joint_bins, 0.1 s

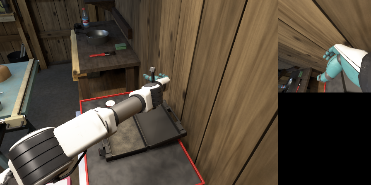R joints -42 -37 -103 96 32 24 19, 510 -712 1251, 96 13 -23, 6 -96 -28, 66, tips 15 7 125, 24 87 126, 6 87 125, -10 40 66. Camera -187 -434 1731, 76 -23 -61, -29 -96 0

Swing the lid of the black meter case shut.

131 126 128 127 114 136 155 174 128 128 128 128 128 128 128 128 128 128 128 128
